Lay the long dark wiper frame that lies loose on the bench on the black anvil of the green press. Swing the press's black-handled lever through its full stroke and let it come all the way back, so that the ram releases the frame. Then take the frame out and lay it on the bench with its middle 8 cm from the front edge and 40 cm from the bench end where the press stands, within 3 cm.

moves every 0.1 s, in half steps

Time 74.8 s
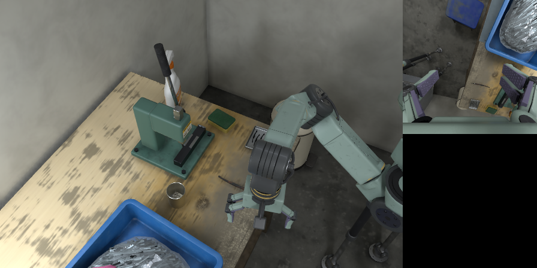C552 R530713357500600498403500523120e568694429

R500500500500500500497
R499506506500504500500
R497514517500510500491
R493524530500520500500
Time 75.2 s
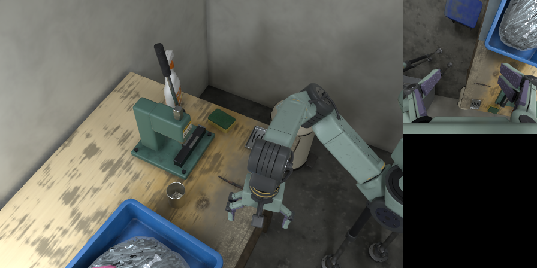C552 R529715360499600498404500528111e569695430

R491534540500528498490
R491540548502532498500
R491544552502536498489
R492544554502536498500
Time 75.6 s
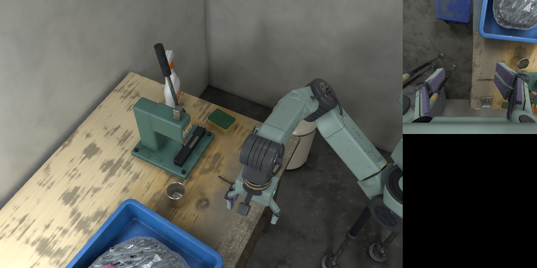C552 R527724370501600499414501551098e574698438

R490544555500536500489
R488546555500536500500
R489544553500536498490
R490544555502536498500
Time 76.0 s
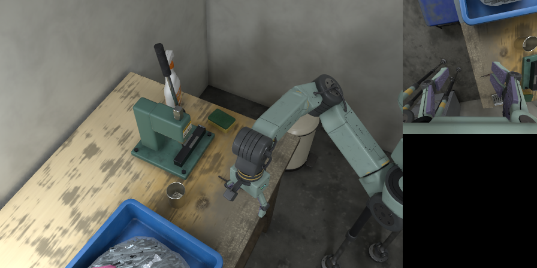C552 R525734382501600499431502572084e580702446

R490544555502536498489
R491544552502536500500
R490546555502538500489
R489544553500536498500
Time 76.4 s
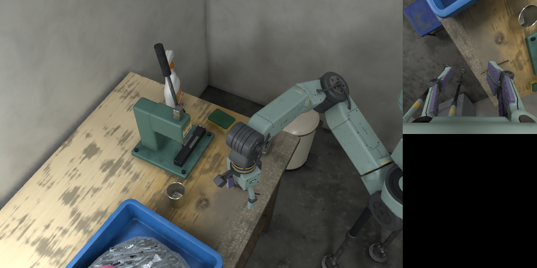C552 R523743393502600499453502588070e586705451

R489544553500536498490
R490544555502536500500
R491544552502536500489
R489544553502536500500
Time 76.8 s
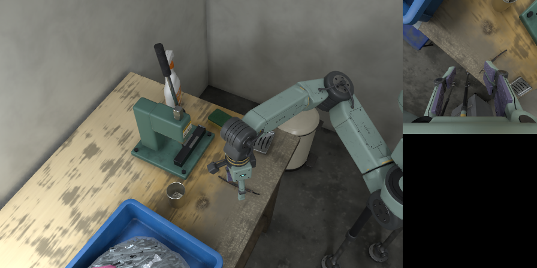C552 R521753405503600499479502598056e591709456

R489544553502534498489
R489544553502534498500
R490544555500536500490
R490544555500538500500
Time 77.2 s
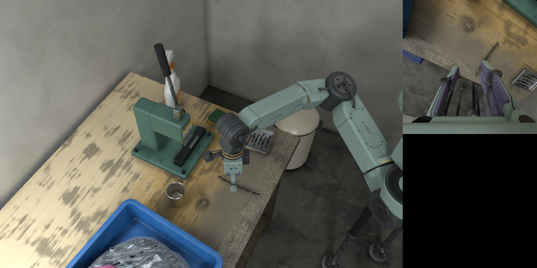C552 R519761415504600498502502600045e595712459

R490546555502536500493
R486552555502536500500
R484556556502536500497
R481560554502536498500
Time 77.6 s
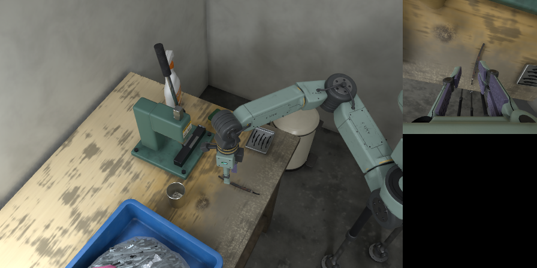C552 R515774428504600498532501595036e597716461

R479560553502532498500
R479552542500526500500
R485540531500520502500
R491524518502510502500
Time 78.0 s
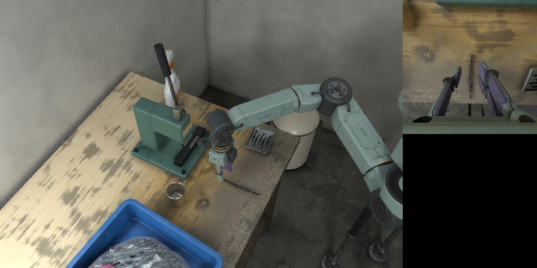C552 R512783436505600497547501588036e596721462

R496510509502504500500
hold
hold
hold
hold
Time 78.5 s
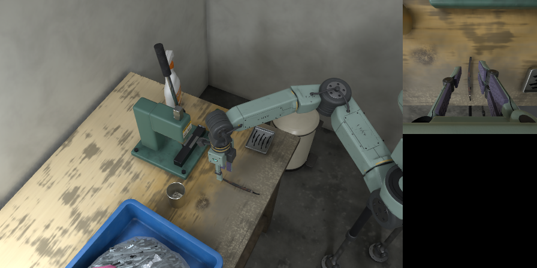C552 R511785437505600498549500587036e596722462

R502518498500500502490
R505538495500500502488
R505546495
R502540500
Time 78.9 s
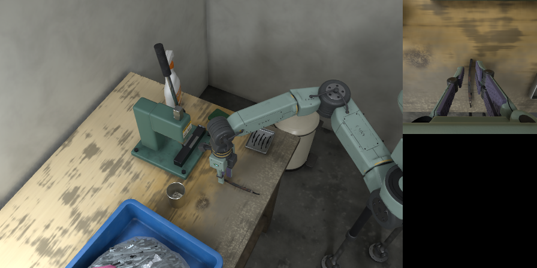C552 R512792436504600498549500587024e596725463

R500522500
R500506500
R500502500500500500476
hold
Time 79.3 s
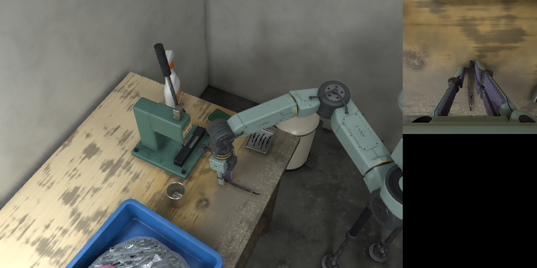C552 R512794437504600498549500587018e596726463

hold
hold
hold
hold
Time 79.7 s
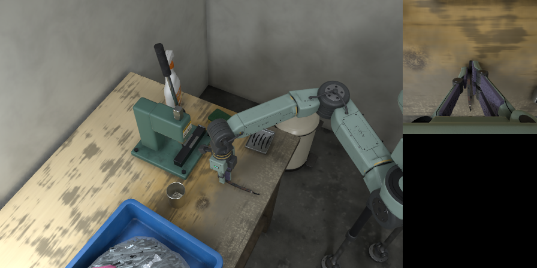C552 R512794436504600498549500587008e596726463

hold
hold
R500480502
R501462504500504500500
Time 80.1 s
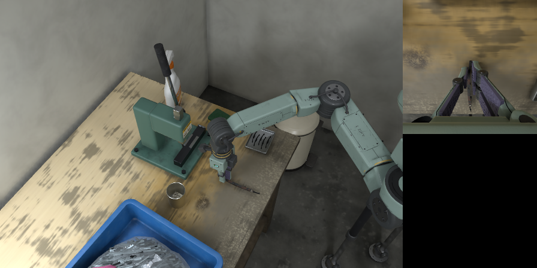C552 R512791437504600498549500587008e596725463

R502462512500516500500
R504474520500528500500
R503482526500536500500
R503486528500536498500
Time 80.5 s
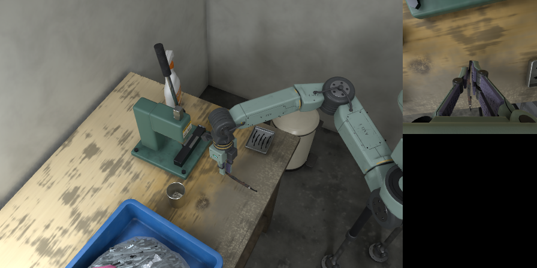C552 R513786441503600497566500575008e599722463

R505488528500536498500
R505490528500536500500
R505488528500538500500
R505488528500538500500
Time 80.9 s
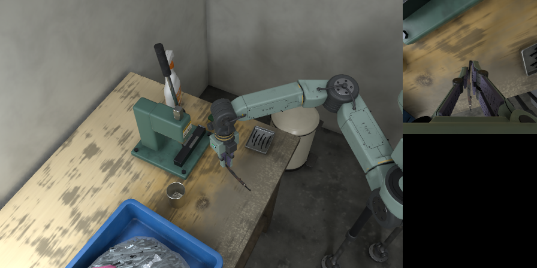C552 R514783447503600496584500554008e601720463

R503488526500536500500
R503488526500536500500
R505488528500538500500
R505488528500536500500
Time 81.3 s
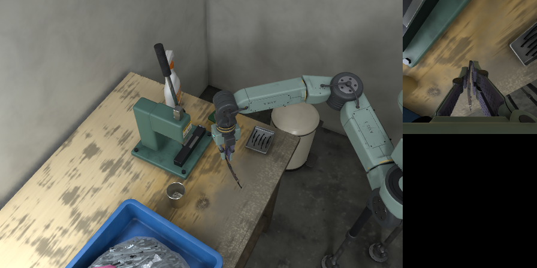C552 R515781453501600495596500529008e604717463

R503488528500536500500
R503488528500538500500
R505490528500538500500
R503490526500536500500
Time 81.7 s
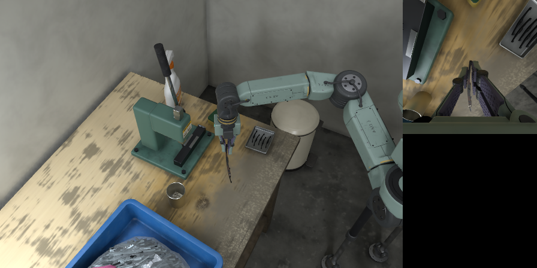C552 R516778459500600495600500501008e606715463

R495490529500536500500
R488490533500536500500e494504499
R475494539500536500500e477506496
R461498544502536500500e462506491
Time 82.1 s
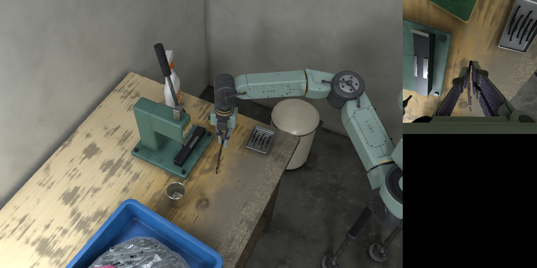C552 R512776466499600494597500474008e604715463

R444502549502536500500
R431504553502536502500
R426506552500528502500
R427504548502520502500
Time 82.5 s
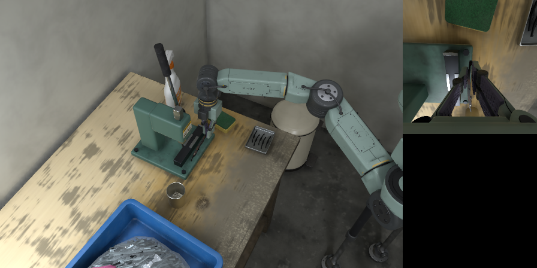C552 R497777477498600494588499453008e588719458

R442504537
R458502524502504502500
R478502512
hold
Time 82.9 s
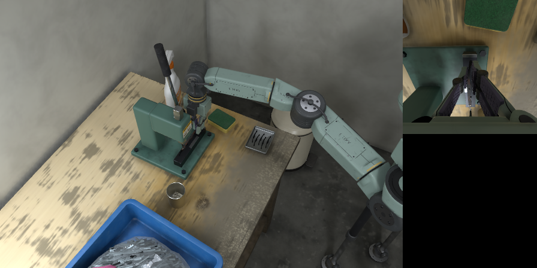C552 R490778482497600495586500450008e575723451

hold
hold
R502508502500498498500
R505516503
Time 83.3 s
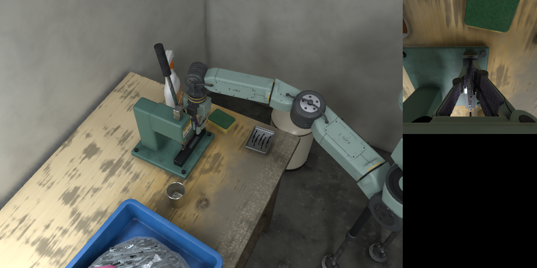C552 R490779482498600496587500450008e575723451

R502520502
R502514502
R500508502
R501508504498500500516
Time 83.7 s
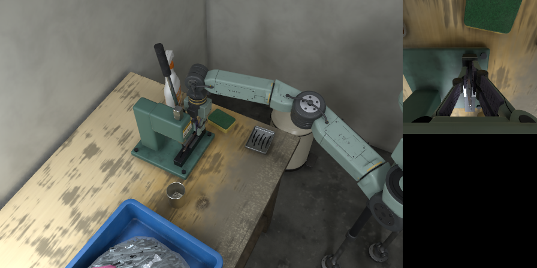C552 R490780482498600496587500451008e575724452

hold
hold
hold
hold
